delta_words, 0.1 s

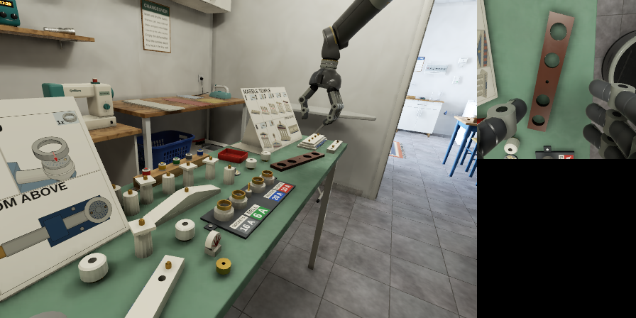R 316 152 951, -6 100 -1, 79 4 -61, 69, tips 0 -47 176, 30 45 178, 0 45 178, -30 45 178. Base. Camera 340, 2 34 94, 100 -7 0

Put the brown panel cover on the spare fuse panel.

R right 6 down 6 away 16 cw 8 tipright 3 open 1t500500500i500500500m500500500r500500500
